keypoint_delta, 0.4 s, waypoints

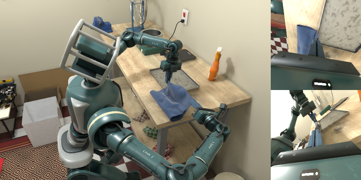R 279 654 750, -34 0 94, 85 43 31, 2. L 181 671 968, -11 99 -4, 93 12 34, 3. Base. Camera 1647, -1 61 79, 100 1 0

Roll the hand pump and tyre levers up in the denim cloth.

R483491493495502499506498503 L483492495512500504504501501 B500500500
